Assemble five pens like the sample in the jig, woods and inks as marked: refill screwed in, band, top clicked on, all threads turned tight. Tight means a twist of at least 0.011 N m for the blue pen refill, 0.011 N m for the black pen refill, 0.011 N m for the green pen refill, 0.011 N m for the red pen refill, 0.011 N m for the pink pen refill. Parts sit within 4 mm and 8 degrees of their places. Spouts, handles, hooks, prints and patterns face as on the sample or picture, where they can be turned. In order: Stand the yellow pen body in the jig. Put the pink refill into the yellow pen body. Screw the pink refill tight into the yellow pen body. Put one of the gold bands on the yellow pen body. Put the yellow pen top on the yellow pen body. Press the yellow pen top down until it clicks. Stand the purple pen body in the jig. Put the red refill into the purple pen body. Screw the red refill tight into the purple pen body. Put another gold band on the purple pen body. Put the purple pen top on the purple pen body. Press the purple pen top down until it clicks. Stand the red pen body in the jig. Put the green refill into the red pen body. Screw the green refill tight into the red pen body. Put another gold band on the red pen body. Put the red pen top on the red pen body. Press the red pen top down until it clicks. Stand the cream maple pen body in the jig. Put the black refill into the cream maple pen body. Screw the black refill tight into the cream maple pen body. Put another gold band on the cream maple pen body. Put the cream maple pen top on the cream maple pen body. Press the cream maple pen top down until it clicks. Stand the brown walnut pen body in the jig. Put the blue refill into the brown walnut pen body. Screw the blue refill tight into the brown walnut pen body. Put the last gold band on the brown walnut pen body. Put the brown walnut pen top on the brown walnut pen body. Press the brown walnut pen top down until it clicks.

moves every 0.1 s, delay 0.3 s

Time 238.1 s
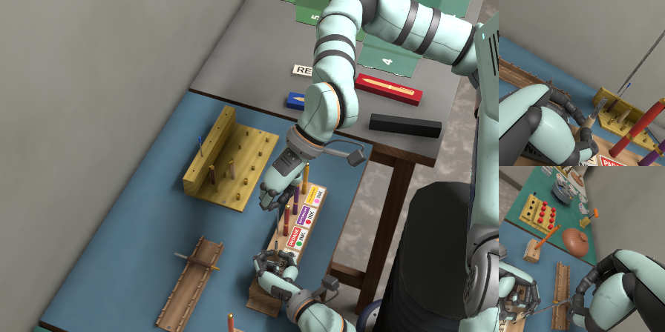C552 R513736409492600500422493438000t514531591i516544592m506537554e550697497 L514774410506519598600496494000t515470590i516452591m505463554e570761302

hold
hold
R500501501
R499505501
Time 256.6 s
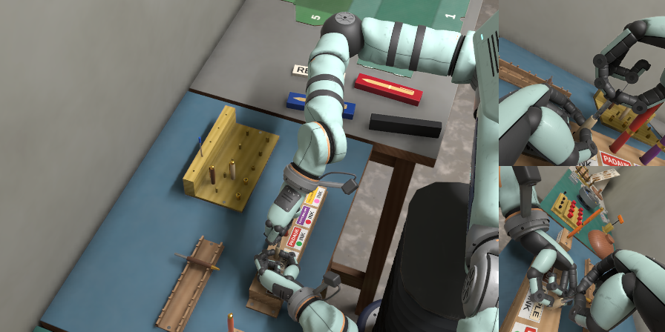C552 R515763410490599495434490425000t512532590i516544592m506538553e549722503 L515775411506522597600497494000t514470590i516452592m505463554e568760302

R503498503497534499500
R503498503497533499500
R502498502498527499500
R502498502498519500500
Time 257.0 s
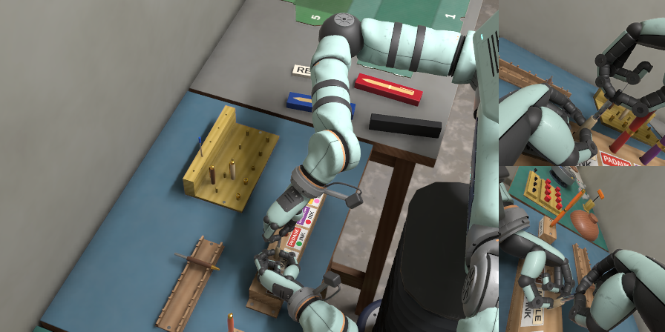C552 R515763410491599496413490452000t512532590i516544592m506538553e547719498 L515775411506522597600497494000t514470590i516452592m505463554e568760302

R503498502499510500500t505513492i503487490
R502498502500504500500t506511494i503488492m500500499
Rt506513492i503487490
Rt506514491i504486489
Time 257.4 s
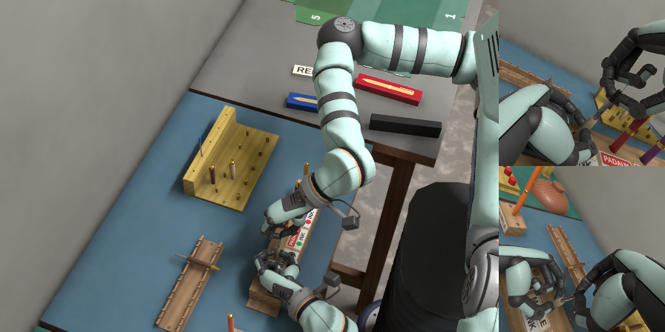C552 R515763411490599495401490491000t512532590i516544592m506538553e546714490 L515775411506522597600497494000t514470590i516452592m505463554e568760302

Rt504512493i503488492
Rt501504498i501496498
Rt500499500i500501500
Rt500498500
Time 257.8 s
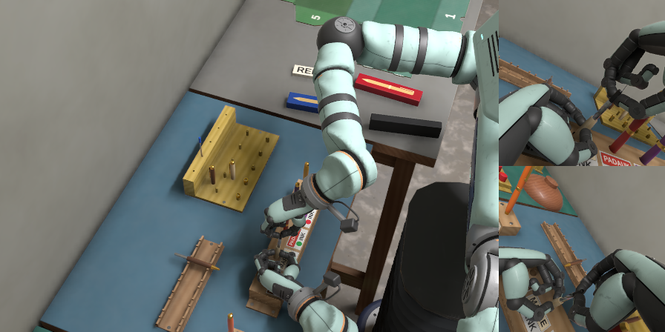C552 R515763411490599496401490494000t513532590i516544592m506538552e546713489 L515775411506523597600497494000t514470590i516452591m505463554e568760302

Rt500497500i500502500
Rt500497500i499502500
Rt500495500i499507500m500500502 Lt501498499
Rt501497500i499507499m500499505
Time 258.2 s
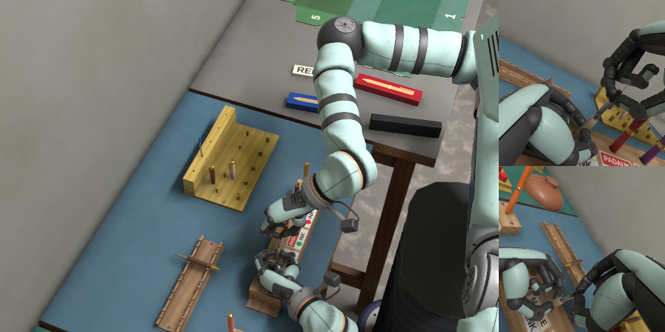C552 R515763411490599496401490494000t513531590i516545592m506538552e546713489 L515775411506523597600497494000t514470590i516452591m505463554e568760302

Rm500500506
Ri500502500m500500505
Rt501500500m499500505
Rm499499504
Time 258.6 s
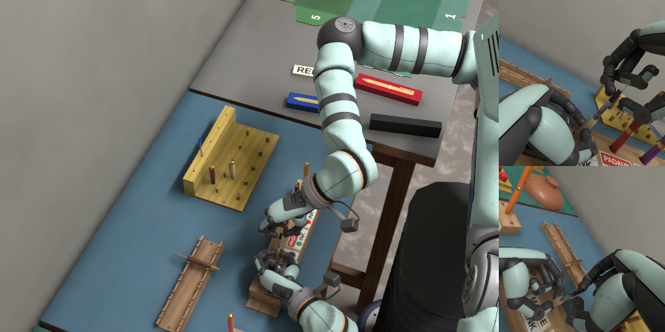C552 R515763411490599496401490494005t513527590i515551592m506537554e546713489 L515775411506523597600497494000t514470590i516452591m505463554e568760302

R502497500500499500500
R501489501501497500500
R499480502501493499500m500500501
R494475502502483496500
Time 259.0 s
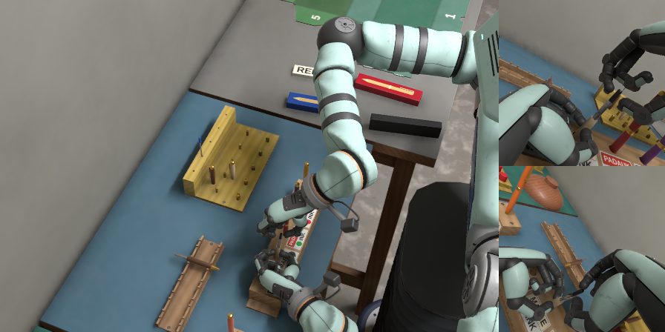C552 R515763411490599496401490494006t514526590i515553592m505537561e546713489 L515775411506523597600497494000t515470590i516452591m505463554e568760302

R490474502504474494500
R490477502503475495500
R492483501502480497500
R496490501501489499500
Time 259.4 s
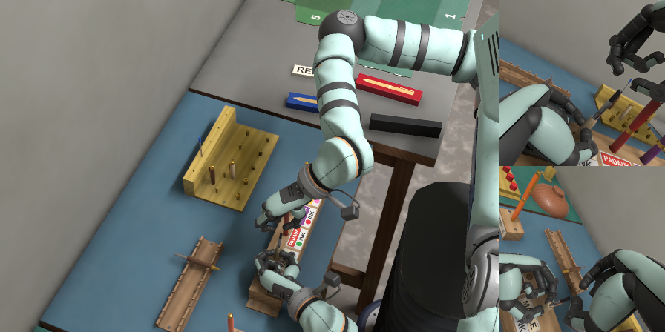C552 R514756411494600497402493480006t514526590i515553592m505536562e546711492 L515775411506523597600497494000t515470590i516452592m505463554e568760302

hold
hold
R502499501500500500500
hold
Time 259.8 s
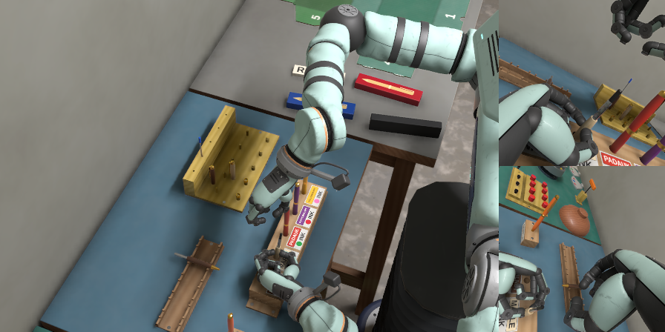C552 R510749412500600500412500452006t514526590i515553592m505536562e547712496 L515775411506523597600497494000t515470590i516452591m505463554e568760302

hold
Rt500497504i499503505m500500504
Rt500488511i498514512m499505519
Rt499475514i499527513m498524537
Rt500471509i501529506m499544537
Rt499475503i503517501m500545524
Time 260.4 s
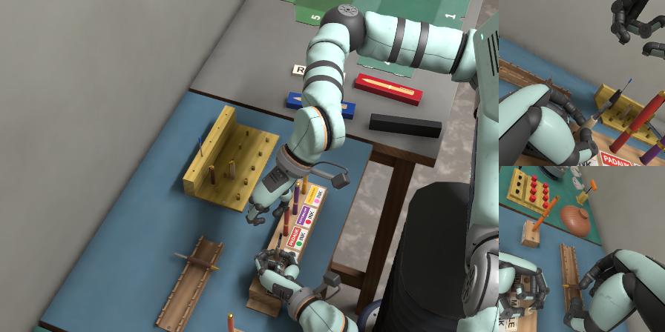C552 R510749412500600500412500452008t514525593i514555595m505536565e547712496 L515775411506523597600497494000t515470590i516452591m505463554e568760302

Rt499485499i502510498m499533507
Ri503504499m500517500
hold
R501498501t500503501i501497501m500497500
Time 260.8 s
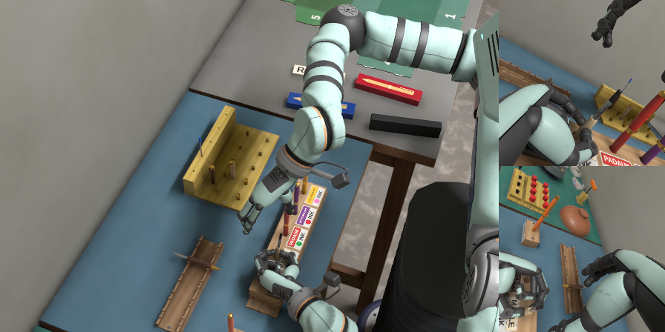C552 R510749412500600500412500452076t514494604i516586605m504578606e547712496 L515775411506523597600497494000t515470590i516452591m505463554e568760302

R495498503500498500500t500509501i500493500m500489500
R489499506500497500500t500511501i500490500m500488500
R482499509500496500500t500512500i500492499m500488500
R477498512500494500500t499510500i500491499m500488500
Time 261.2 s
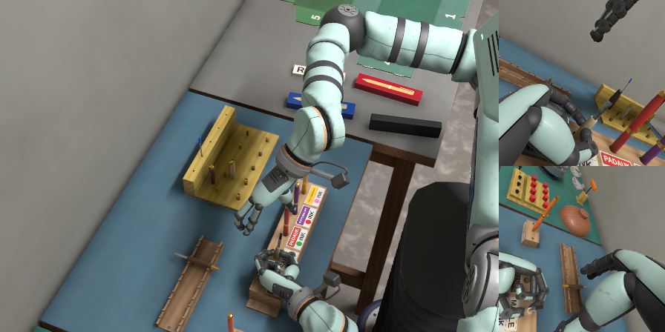C552 R510749412500600500412500452081t513491604i517584606m504586605e547712496 L515775411506523597600497494000t515470590i516452591m505463554e568760302

R476500518500492500500t500511500i500489500m500488500
R478503525500491501500t500512500i500488500m500488500
R489506531500491501500t500511500i500488500m500488500
R500509535500492500500t500510500i500488500m500489500
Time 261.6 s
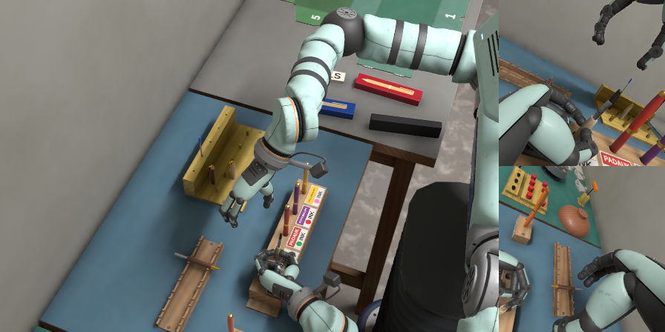C552 R501749416501600500417501445053t513505605i517572605m504571605e547715497 L515775411506523597600497494000t515470590i516452591m505463554e568760302

R506510536500492500500t500510500i500495500m500495500
R509510536500492500500t500504500i500495500m500496500
R509510537500492500500t500505500
R509510537500492500500t500503499i500497499
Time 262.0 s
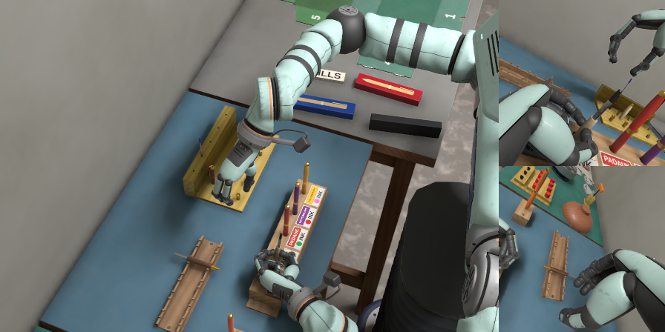C552 R496753430500600500425500434026t513518605i517558605m504557605e550721506 L515775411506523597600497494000t515470590i516452591m505463554e568760302

R508510536500492500500t500506498i500496499m500498499
R508511534501493500500t500501500i501500500m500500499
R506513530501494499500i500501501m500501500
R505515524500495499500m500501501
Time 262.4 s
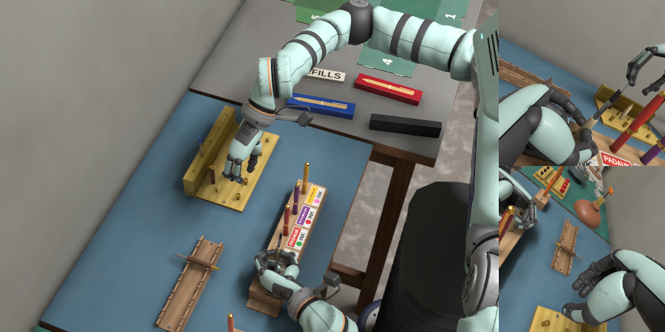C552 R499758446500600500434500425018t513524604i517554605m504554605e557727520 L515775411506523597600497494000t515470590i516452591m505463554e568760302

R502516514500497500500
R500517506
R500516502
R500514501
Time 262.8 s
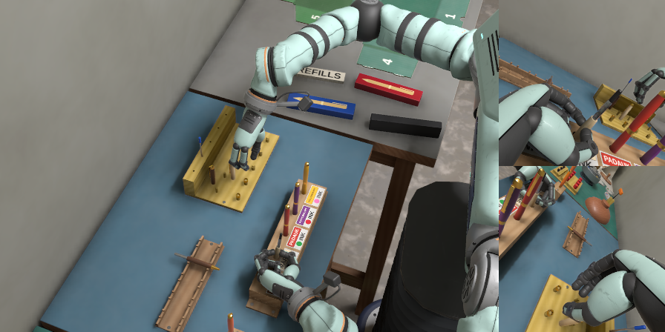C552 R501765458500600500440500420018t513524605i517554606m504554605e564732528 L515775411506523597600497494000t515470590i516452591m505463554e568760302

R501513501
R501510500
R501505500
hold
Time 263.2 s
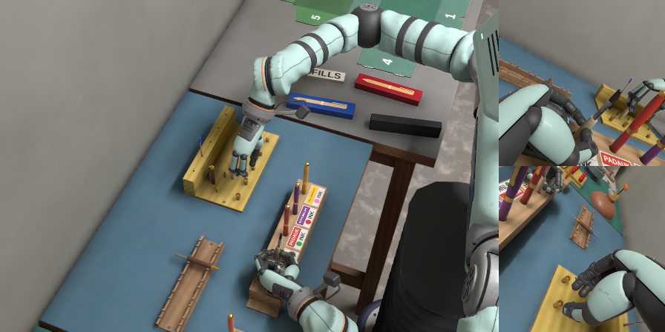C552 R501773459500600500440501420018t513524605i517554606m504554606e565736528 L515775411506523597600497494000t515470590i516452591m505463554e568760302

hold
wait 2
R502505500
R501511500e501512496
R501513500
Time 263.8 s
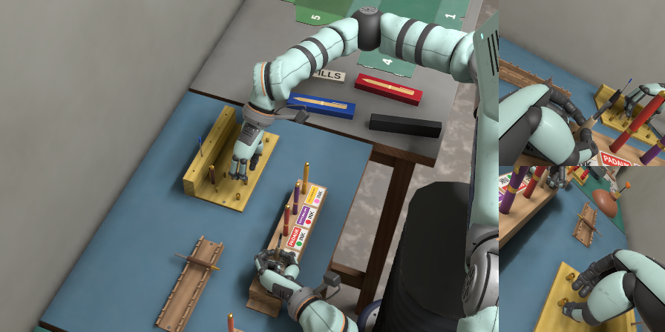C552 R500775458500600501440501420018t513524605i517554606m504554606e566738528 L515775411506523597600497494000t515470590i516452591m505463554e568760302

R502512500
R502507500
hold
hold
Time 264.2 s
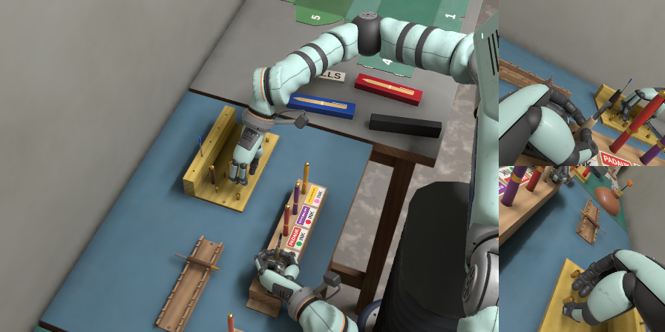C552 R500779458500600500440501420018t513524605i517554606m504554606e566742527 L515775411506523597600497494000t515470590i516452591m505463554e568760302

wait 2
Rt500504500i500496500m500496500
Rt500506500i500494500m500494500
Rt500506500i500493500m500494500
Rt500506500i500493500m500494500
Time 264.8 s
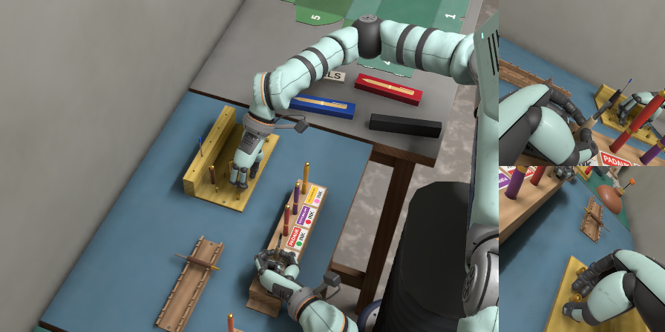C552 R501782458500600501440501420017t513524605i517554606m504554606e567743527 L515775411506523597600497494000t515470590i516452591m505463554e568760302

Rt500505500i500493500m500494500
Rt500505500i500494499m500499499
Rt500503498i500496498m500497498
Rt500506497i500496498m500496497
